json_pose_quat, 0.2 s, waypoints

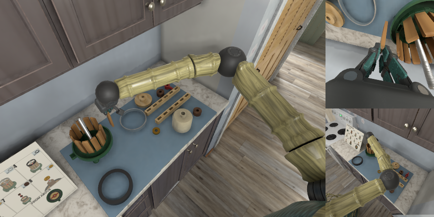R 908 -36 235, 49 -6 -87, 10 100 -2, 9. Base. Camera 336 187 923, 42 -46 -78, -74 -68 0
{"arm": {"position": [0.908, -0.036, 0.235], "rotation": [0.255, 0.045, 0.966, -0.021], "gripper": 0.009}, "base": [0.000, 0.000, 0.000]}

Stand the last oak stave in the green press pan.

{"arm": {"position": [0.909, -0.009, 0.236], "rotation": [0.256, 0.042, 0.966, -0.019], "gripper": 0.000}}
